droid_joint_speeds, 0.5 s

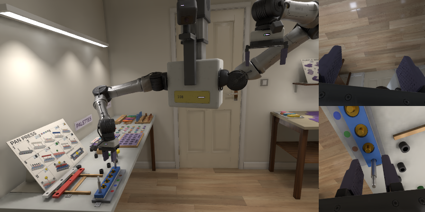R joints 69 67 -99 114 68 -66 40, 418 -350 897, 4 1 -100, 20 -98 0, 34. L joints -3 126 28 120 132 -90 41, 342 336 1348, 0 0 -100, 0 -100 0, 94. Torso joints 572. Base. Camera 1069 288 1333, -88 -44 -19, -44 90 -5

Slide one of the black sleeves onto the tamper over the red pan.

[-0.01, 0.31, -0.12, -0.07, -0.01, 0.36, -0.54, 0.64, 0.00, 0.00, 0.00, 0.00, 0.00, 0.00, 0.00, 0.00, -0.001, 0.000, 0.000, 0.000]
